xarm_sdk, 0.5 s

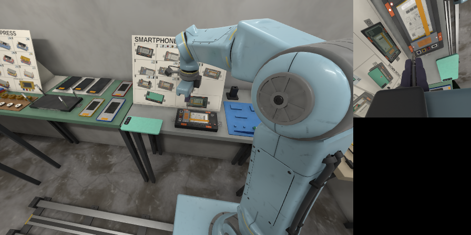R 452 211 101, 0 -2 -100, -97 22 0, 7. Base. Head 8 46. Camera 20 196 427, 69 10 -72, 14 -99 0
arm.set_servo_cartesian([452.4, 210.5, 101.0, 180.0, -1.0, -103.0])
arm.set_gripper_position(82)
base.move(0.0, 0.0, 0.0)
head.move(8.1, 46.0)

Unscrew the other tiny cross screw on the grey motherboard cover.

arm.set_servo_cartesian([451.3, 209.4, 95.7, 180.4, -0.8, -122.6])
arm.set_gripper_position(0)
base.move(0.0, -0.1, 0.0)
